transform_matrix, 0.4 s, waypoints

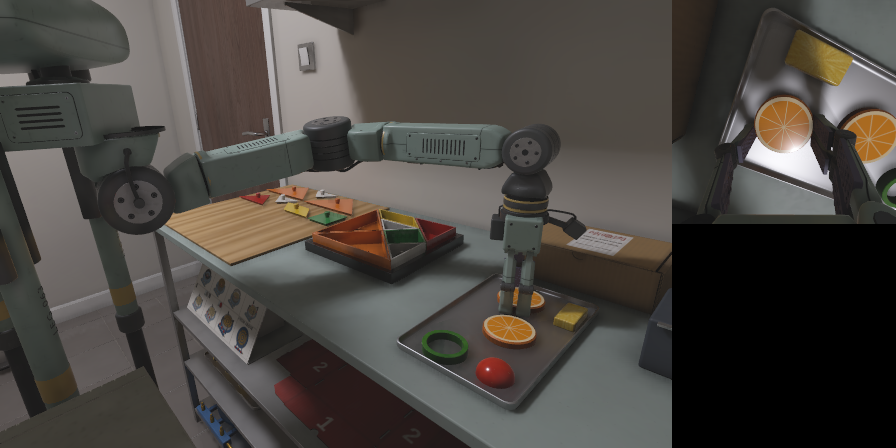R 841 -133 20, 0 0 -100, -54 -84 0, 69. Base. Camera 471 -673 369, 12 94 -33, 99 -15 -6
matrix: 0.839 -0.544 -0.001 0.841 -0.544 -0.839 0.003 -0.133 -0.003 -0.002 -1.000 0.020; gripper: 0.069
base: 0.000 0.000 0.000

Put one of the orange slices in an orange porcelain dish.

matrix: 0.840 -0.543 -0.001 0.841 -0.543 -0.840 0.003 -0.133 -0.003 -0.002 -1.000 0.019
